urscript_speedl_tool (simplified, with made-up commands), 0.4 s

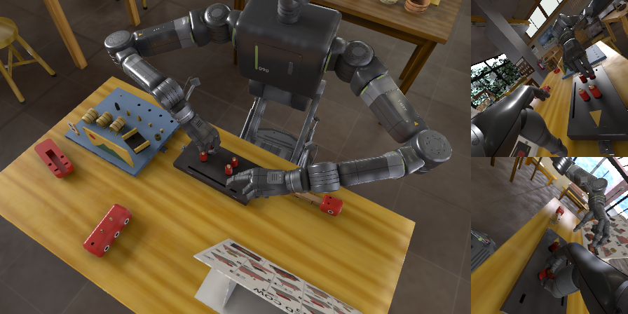R -77 860 605, 3 100 -3, 86 -4 -51, 13, tips 15 33 124, 23 62 125, 6 61 125, -10 43 56, -22 41 51. L 48 820 433, -43 90 5, 90 43 -10, 96, tips 15 12 123, 23 -106 124, 6 -106 125, -10 -40 66, -21 -39 60. Base. Camera 900, 1 83 55, 100 -1 0

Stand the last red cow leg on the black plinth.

right: speedl(in_tool([0.000, -0.003, 0.018, 0.00, 0.00, 0.00]), a=5)
right: rq_move(255)
right: set_thumb([0.000, 0.000, 0.000])
right: set_index([0.000, 0.000, 0.000])
right: set_middle([0.000, 0.000, 0.000])
right: set_ring([0.000, 0.000, 0.000])
right: set_little([0.000, 0.000, 0.000])
left: speedl(in_tool([0.001, 0.000, -0.001, 0.00, 0.00, 0.00]), a=5)
left: rq_move(0)
left: set_thumb([0.000, 0.000, 0.000])
left: set_index([0.000, 0.000, 0.000])
left: set_middle([0.000, 0.000, 0.000])
left: set_ring([0.000, 0.000, 0.000])
left: set_little([0.000, 0.000, 0.000])
set_base([0.000, 0.000, 0.000])
